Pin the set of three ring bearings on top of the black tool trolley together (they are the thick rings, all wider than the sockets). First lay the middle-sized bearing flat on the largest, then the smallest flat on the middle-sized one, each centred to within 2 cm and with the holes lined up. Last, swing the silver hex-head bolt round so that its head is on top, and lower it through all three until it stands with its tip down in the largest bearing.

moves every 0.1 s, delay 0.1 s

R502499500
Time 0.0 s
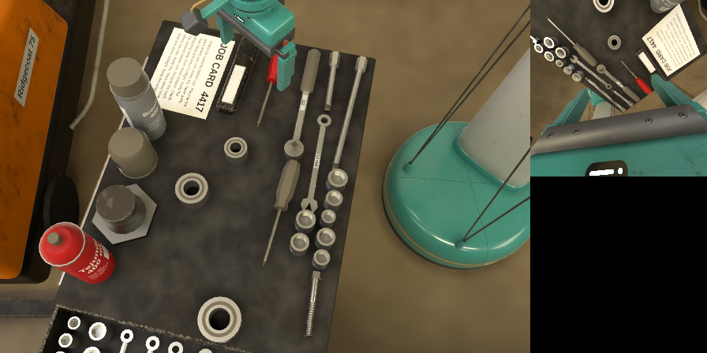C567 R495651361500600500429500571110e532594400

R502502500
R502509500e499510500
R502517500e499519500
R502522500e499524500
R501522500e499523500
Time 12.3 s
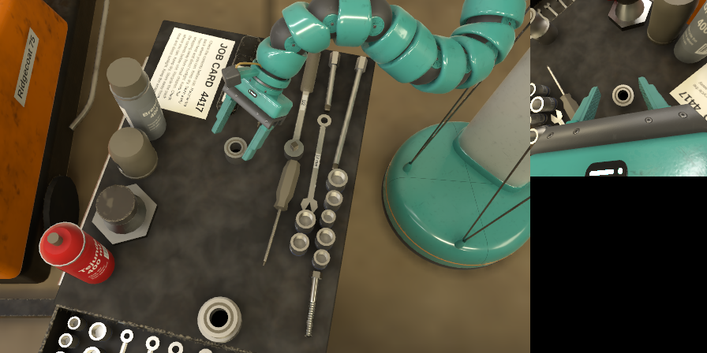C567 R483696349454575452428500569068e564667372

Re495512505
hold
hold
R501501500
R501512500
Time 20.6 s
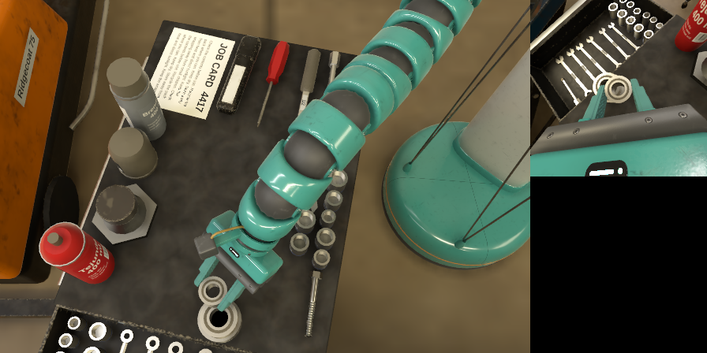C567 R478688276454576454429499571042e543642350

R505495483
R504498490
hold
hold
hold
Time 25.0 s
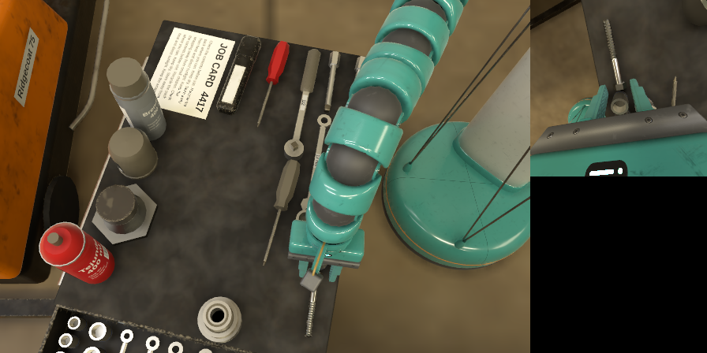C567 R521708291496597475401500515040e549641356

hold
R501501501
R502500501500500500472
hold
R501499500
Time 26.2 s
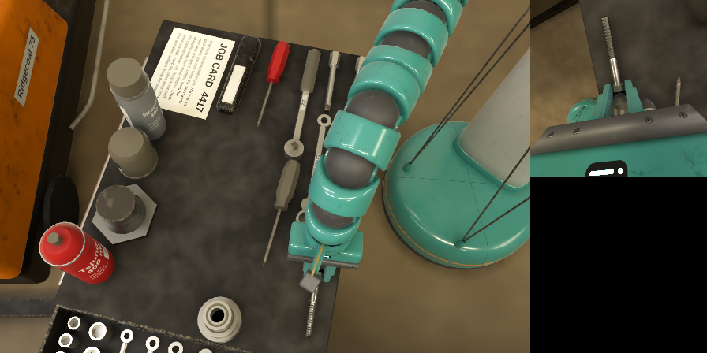C567 R521709291496597475401500515023e549640356

R497464498504495505500
R493464496507491508500
R491471495509489510500
R489481495510488511500
R488485495510487512500
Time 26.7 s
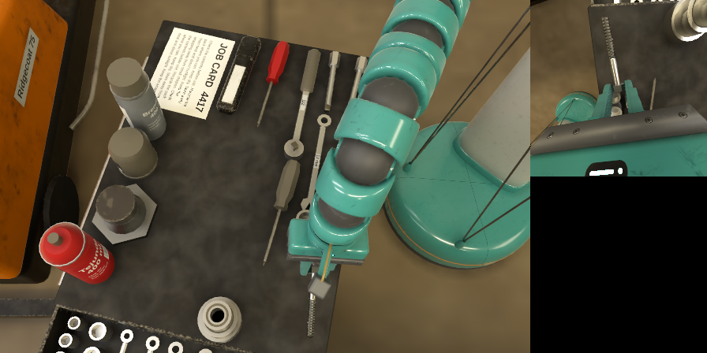C567 R517693290488598485401488501023e549626348

R490486496510487511500
R489485496510488512500
R489486496510488512500
R488484495510487512500
R489485495510487511500
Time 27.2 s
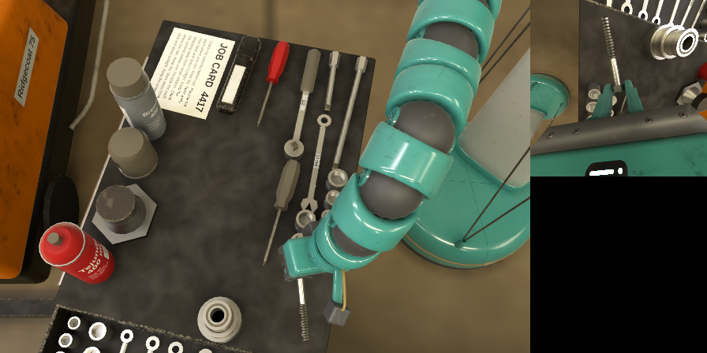C567 R510687287470595498408470474023e555614337

R489484495510488511500
R489486496511488512500e509533488
R489485495511487512500
R486485497511487512500e510530488
R487485497511488512500e511516488
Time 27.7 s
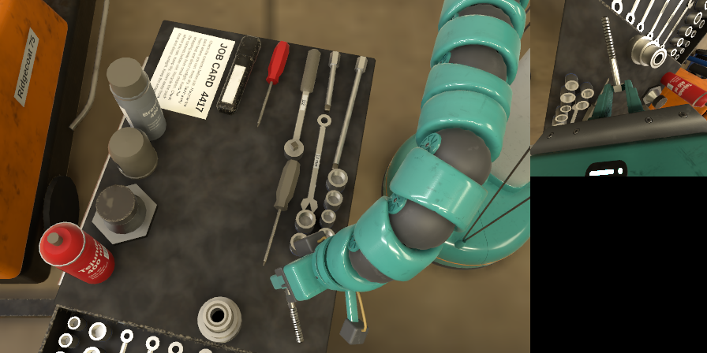C567 R503679285451587506425461447023e561620329

R488486495510488512500
R489484494510487512500
R489485494510487511500
R489485494511487511500
R489486494511488511500
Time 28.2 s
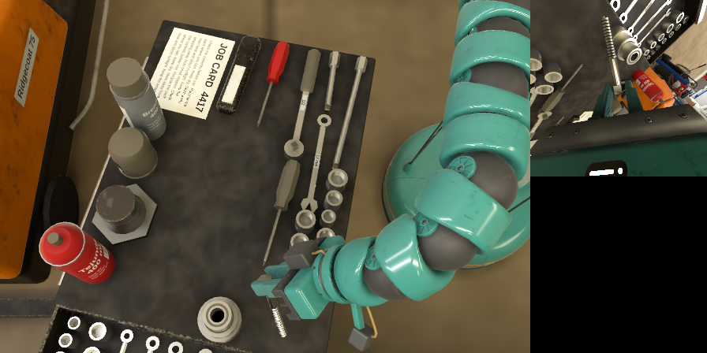C567 R496672282433574508448460425023e566614324

R489486494510488511500
R490488495510487511500
R489487494510487511500
R489487494511487511500
R490488492510487511500
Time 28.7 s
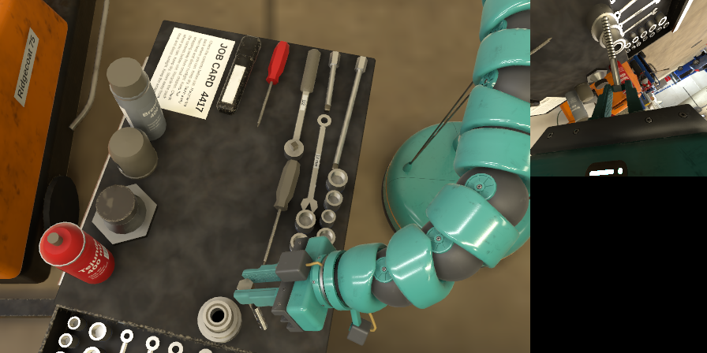C567 R489666279418557504474470408023e569612322

R490489493510488511500
R490490494511488511500e486557522
R490491493511487511500
R488490495510486511500
R489491497510487511500e491526515
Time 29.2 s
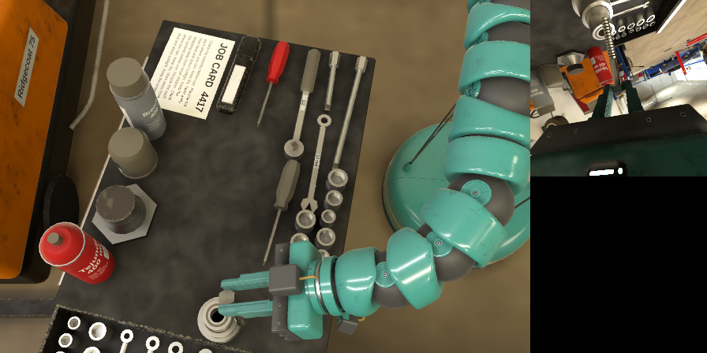C567 R483661274409541494501486401023e566625329

R493493495508490509500e494522509
R495497496506493507500e495513506
R496498498504495505500e496503504
R498497499503497503500e497500501
hold
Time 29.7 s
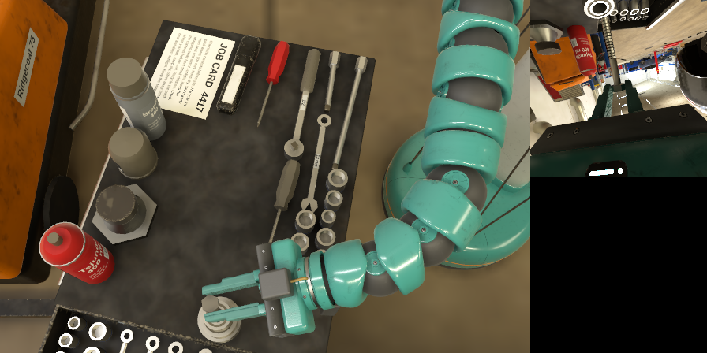C567 R479659272406530484516500401023e563630332

hold
R502500500
hold
R502500500
R502505500
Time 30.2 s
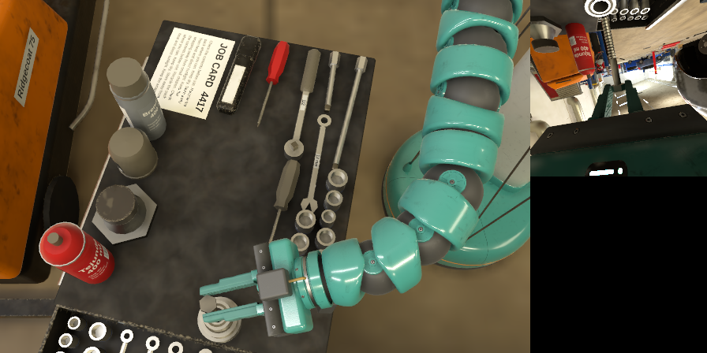C567 R478659272406530484517501401023e563630332

R502510500
R502514500
R502516501
R502521501
R501526501
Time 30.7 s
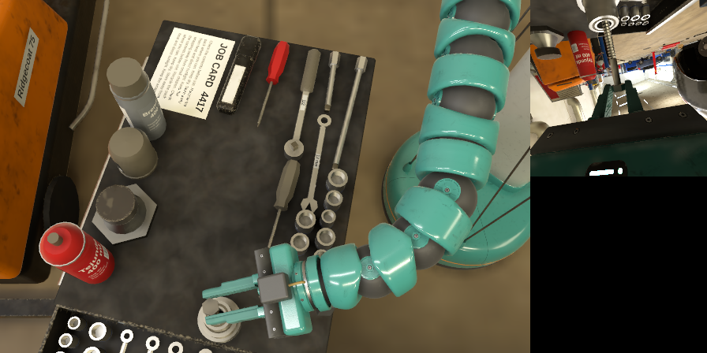C567 R479667272406530484517501401023e564636331

R501530500
R502530500e501530499
R503525500500499500500e502527499
R501520501
R502513501
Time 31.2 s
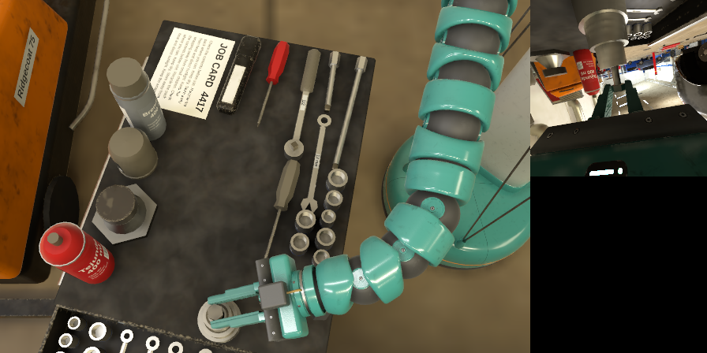C567 R478682272406530484517501401023e564649331

R503508499
R501502500
hold
hold
R501499500500500500500
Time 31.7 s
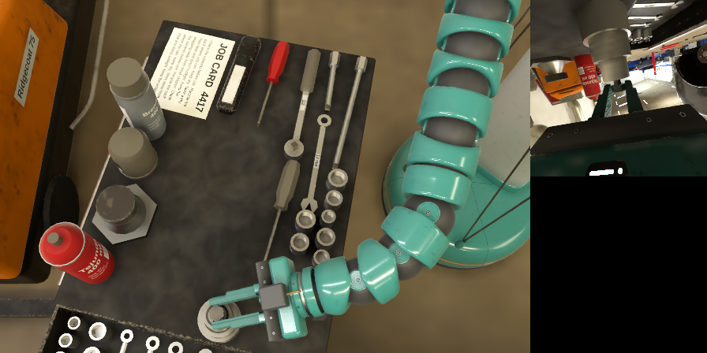C567 R479684272406530483518500402023e564651330

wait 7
R502499500500500500527
hold
hold
hold
hold
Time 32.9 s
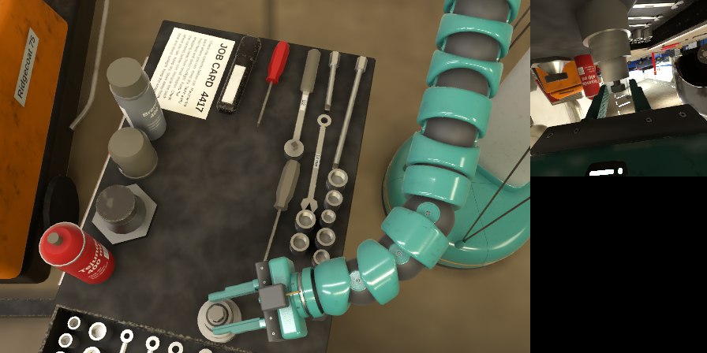C567 R479685272406530483518500402050e565651330

R501498501
R503497501
R511493502
R520487504500500500540
R529478505500500500540
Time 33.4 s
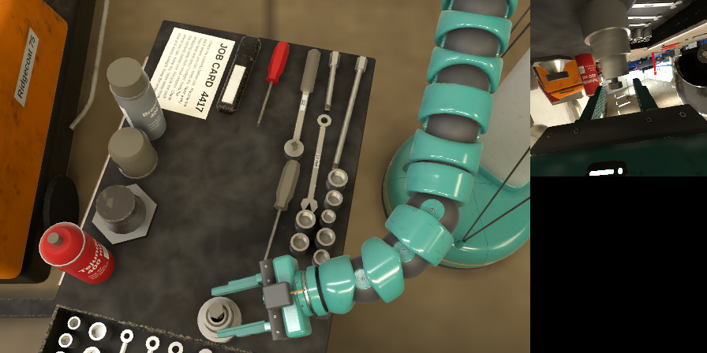C567 R483682273406530483518500402050e566649333

R532474506500501500540
R526479504500500500540
R517487502500500500531
R513492501
R513490500e516528502
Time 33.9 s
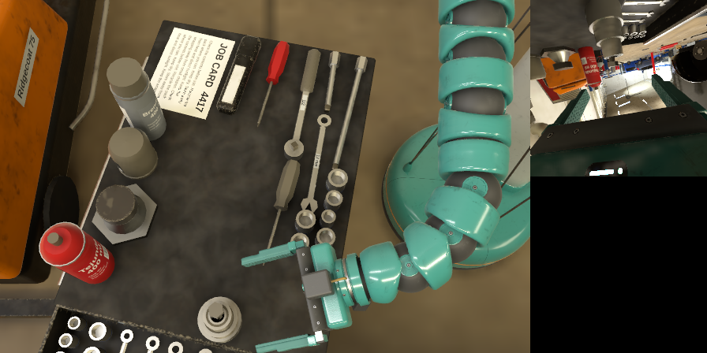C567 R494673274406530483518500402110e572642337

R513489501e522540501
R512489507e526540499
R512488510501502501500e528530497
R510492508e520517497
Re508507497
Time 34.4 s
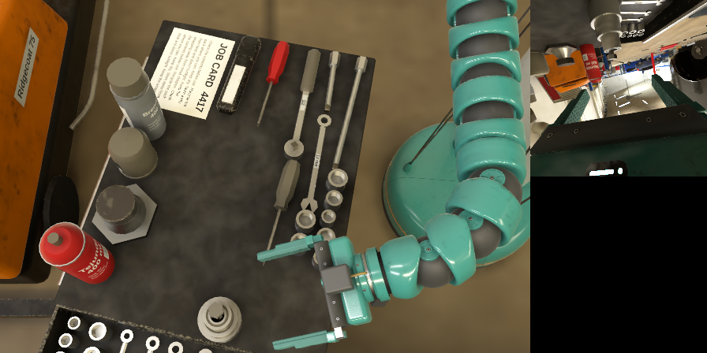C567 R500669276406531483518500402110e583656337

hold
hold
R502499500
hold
hold
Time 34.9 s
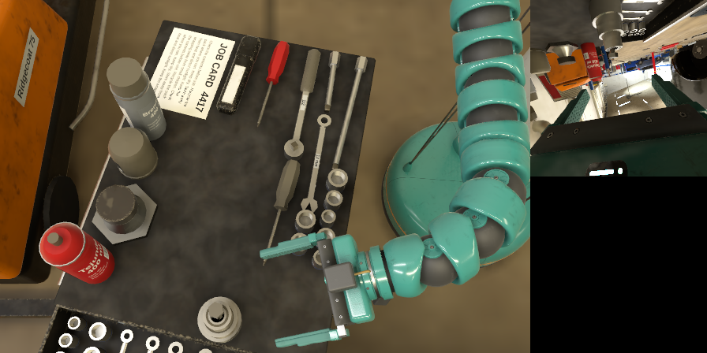C567 R500668276406530483517500402110e583656337

hold
hold
hold
hold
hold
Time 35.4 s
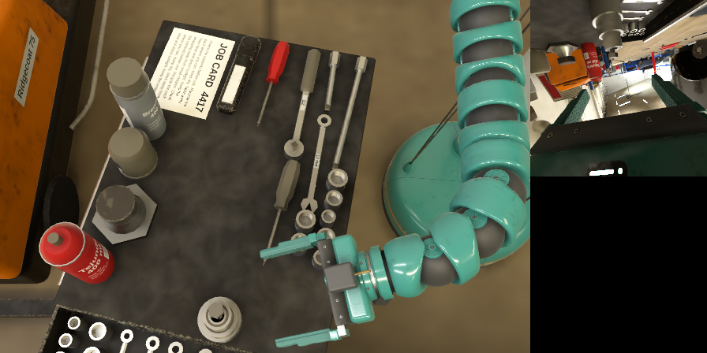C567 R500668276406530483517500402110e583656337

hold
hold
hold
hold
hold
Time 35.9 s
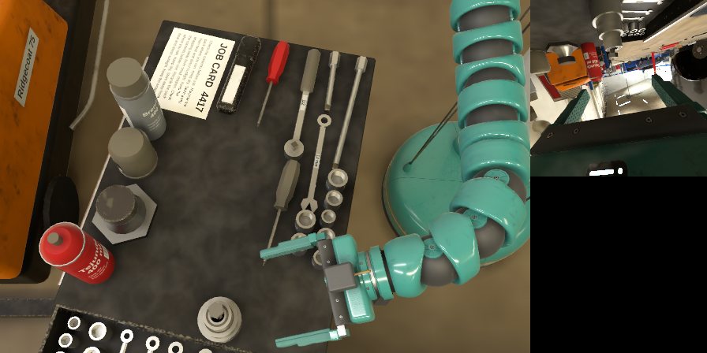C567 R500668276406530483517500402110e583656337

done
